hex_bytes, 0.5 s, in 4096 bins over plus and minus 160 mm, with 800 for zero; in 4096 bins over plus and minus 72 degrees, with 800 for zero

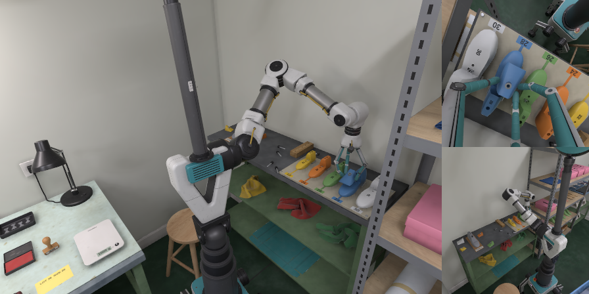R 491 751 1005, 0 100 -1, -61 1 79, 33, tips 0 -46 199, 10 6 201, -8 6 200. Base. Camera 813, -4 49 87, 100 9 0

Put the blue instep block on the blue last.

7F77BE80E8027FB818E55800800800800800800800800800800800800
